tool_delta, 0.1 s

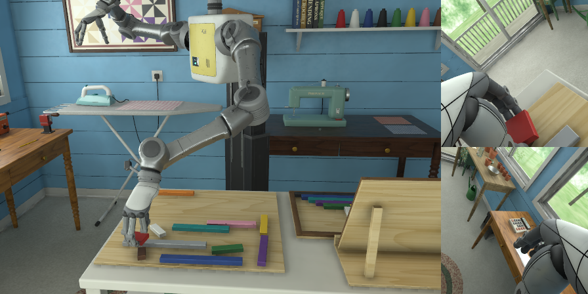R -571 57 1717, 0 100 0, -84 0 -54, 104, tips 9 -10 133, 25 112 135, 7 113 135, -11 113 131. L -235 541 880, 0 100 1, 26 -1 97, 41, tips 14 -21 134, 26 -78 136, 7 -79 136, -11 -44 66. Base. Camera 604, -1 31 95, 100 2 0

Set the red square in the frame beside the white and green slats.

R500500500 L452531500497500498486t500495499i500503500m500501499r500500500 B500500500
